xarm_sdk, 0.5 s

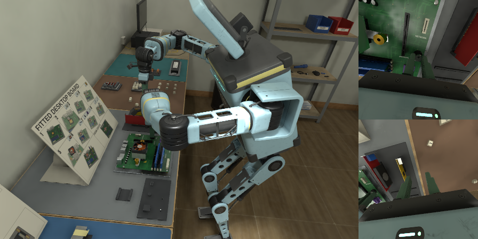R 474 -275 131, 0 0 -100, -21 -98 0, 36. L 445 -13 46, -2 -5 -100, -21 -98 6, 18. Base. Camera 491 896 764, -15 -81 -57, -99 14 7
right.set_servo_cartesian([473.7, -275.4, 131.0, 179.9, 0.1, -12.0])
right.set_gripper_position(282)
left.set_servo_cartesian([445.0, -12.8, 46.3, 176.8, 0.7, -12.0])
left.set_gripper_position(139)
base.move(0.0, 0.0, 0.0)

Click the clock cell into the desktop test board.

right.set_servo_cartesian([473.6, -275.3, 131.0, 180.0, 0.1, -11.9])
left.set_servo_cartesian([445.2, -12.8, 44.1, 180.4, 0.0, -11.4])
left.set_gripper_position(4)
